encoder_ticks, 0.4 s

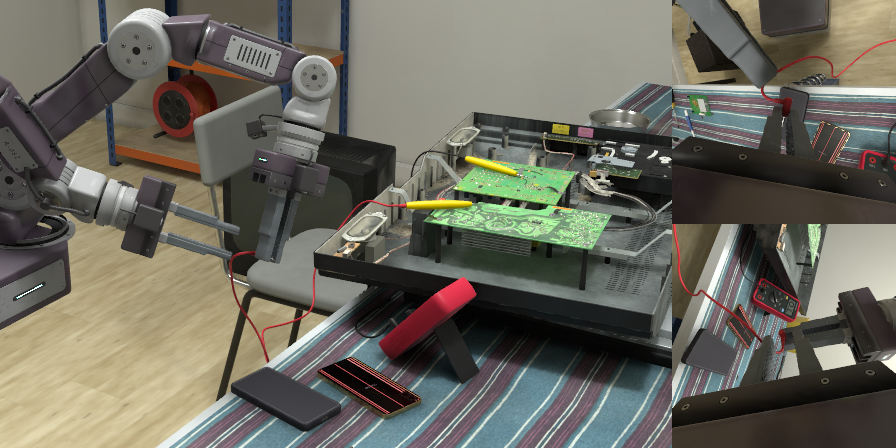R joints -68 34 117 49 -49 47, 401 256 200, 81 49 -32, 8 45 89, 26. L joints 25 38 69 21 86 -46, 463 274 190, -3 -42 -91, 28 87 -41, 9. Torso joints 561. Camera 1307 -957 866, -47 79 -39, 86 52 1
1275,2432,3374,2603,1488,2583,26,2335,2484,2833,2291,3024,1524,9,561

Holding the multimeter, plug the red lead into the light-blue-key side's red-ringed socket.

1269,2434,3365,2619,1489,2572,26,2319,2501,2777,2297,3096,1667,0,561
